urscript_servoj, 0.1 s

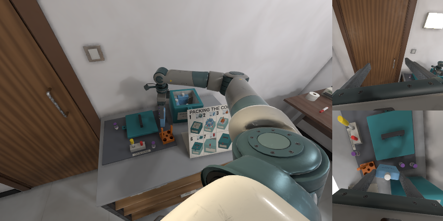R joints 65 59 -72 96 -103 87 -12, 596 -420 975, 0 0 -100, 74 -67 0, 87. L joints 40 76 36 121 -80 89 29, 437 472 1554, 89 -36 -27, -32 -93 20, 128. Torso joints 841. Base. Head -40 44. Camera 118 -52 1570, 55 -46 -70, -64 -77 0
servoj([1.1274, 1.0237, -1.2558, 1.6731, -1.8042, 1.5221, -0.2144]) # right
rq_move(81) # right
servoj([0.6905, 1.3259, 0.6310, 2.1032, -1.3890, 1.5584, 0.4986]) # left
rq_move(0) # left
set_torso([0.841])
set_base([0.000, 0.000, 0.0000])
set_head([-0.6938, 0.7681])

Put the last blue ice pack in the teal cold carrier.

servoj([1.2424, 1.0485, -1.2402, 1.7136, -1.7266, 1.6336, -0.2007]) # right
rq_move(101) # right
set_base([0.000, 0.000, 0.0005])
